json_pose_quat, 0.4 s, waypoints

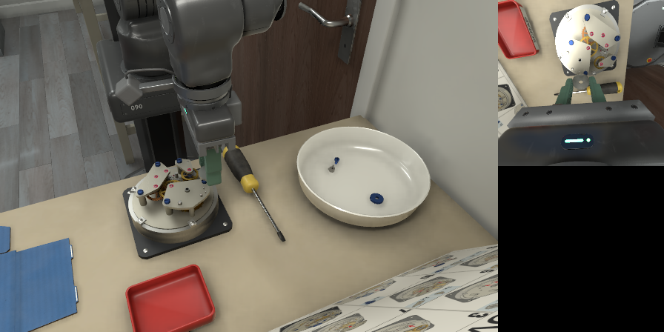R 576 -5 96, 0 0 -100, -100 3 0, 31. Camera 975 -101 485, -68 27 -69, 36 93 1
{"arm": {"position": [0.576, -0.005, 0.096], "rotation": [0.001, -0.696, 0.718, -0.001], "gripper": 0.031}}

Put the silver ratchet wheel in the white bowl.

{"arm": {"position": [0.588, 0.157, 0.085], "rotation": [0.001, -0.696, 0.718, 0.000], "gripper": 0.000}}
